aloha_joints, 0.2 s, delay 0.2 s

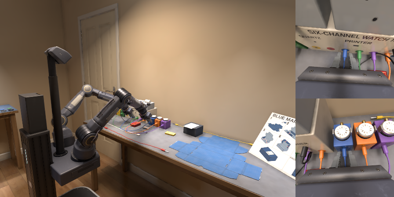R joints 4 41 13 80 -58 30 40, 693 -207 50, 64 0 -77, -1 -100 0, 23. L joints -14 53 16 71 -71 44 62, 692 23 50, 64 0 -77, 1 -100 0, 24. Torso joints 369. Base. Camera -456 -1138 560, 75 63 -20, 64 -77 1
[-0.236, 0.928, 0.288, 1.242, -1.231, 0.763, 1.079, 0.22, 0.072, 0.716, 0.219, 1.394, -1.013, 0.528, 0.690, 0.21, 0.369, 0.000, 0.000, 0.000]

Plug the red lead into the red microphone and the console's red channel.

[-0.354, 0.806, 0.240, 1.403, -1.250, 0.915, 1.376, 0.22, -0.047, 0.535, 0.080, 1.597, -1.091, 0.570, 0.994, 0.21, 0.370, 0.000, 0.000, 0.000]
